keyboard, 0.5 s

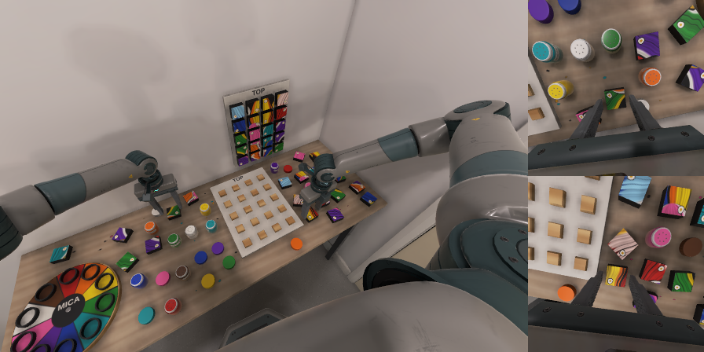R 190 726 422, 0 100 0, 85 0 53, 62. L -377 718 431, 0 100 0, -92 0 -39, 62. Base. Camera 1585, 0 77 64, 100 0 0

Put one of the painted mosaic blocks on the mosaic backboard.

R> f12 q1 x40
